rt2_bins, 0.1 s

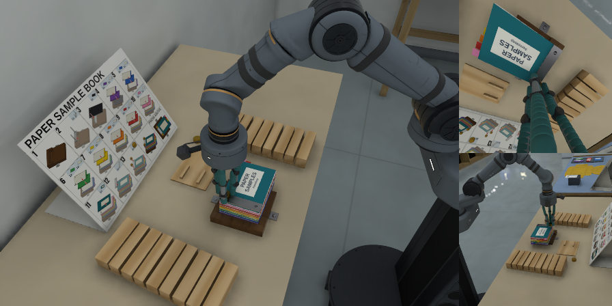R 604 130 93, 0 -1 -100, -86 50 0, 23. Base. Camera 514 709 832, 9 -69 -72, -99 -13 0

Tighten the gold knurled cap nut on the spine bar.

0 128 128 128 128 128 87 227 128 128 128
